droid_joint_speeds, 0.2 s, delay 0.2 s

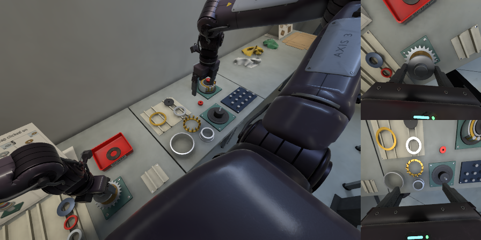R joints -12 125 2 104 -69 30 114, 416 -463 282, 0 0 -100, 0 -100 0, 110. L joints 101 32 -117 119 -67 -1 137, 374 108 119, 0 0 -100, -60 -80 0, 69. Torso joints 830. Base. Camera 111 -52 674, 46 -41 -79, -66 -75 0

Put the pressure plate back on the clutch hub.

[0.01, 0.00, 0.00, 0.00, 0.00, 0.00, 0.00, 0.00, -0.10, -0.03, -0.04, -0.08, 0.06, -0.07, -0.05, 0.22, 0.000, 0.000, 0.000, 0.00]
